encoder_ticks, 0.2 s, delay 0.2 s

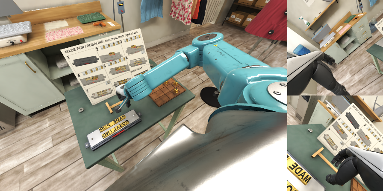R joints 83 49 -101 133 30 -82 94, 426 -165 68, 3 -1 -100, 100 -2 3, 38, tips 16 20 125, 24 73 125, 6 72 125. L joints 104 56 -51 94 75 -105 30, 504 352 420, 0 0 -100, -100 0 0, 96, tips 15 12 123, 21 -106 124, 4 -106 125. Torso joints 330. Base. Head -38 52. Camera 120 -46 519, 49 -38 -79, -61 -79 0
2993,2601,898,3558,2389,1116,3119,38,16,20,125,24,73,125,6,72,125,3233,2689,1473,3115,2900,852,2390,96,15,12,123,21,-106,124,4,-106,125,330,0,0,2048,1618,2639

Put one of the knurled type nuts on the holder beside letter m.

3007,2772,905,3518,2422,1237,3035,31,15,24,124,24,71,125,6,71,125,3233,2689,1473,3116,2900,852,2390,96,15,12,123,21,-106,124,4,-106,125,330,0,0,2048,1619,2638
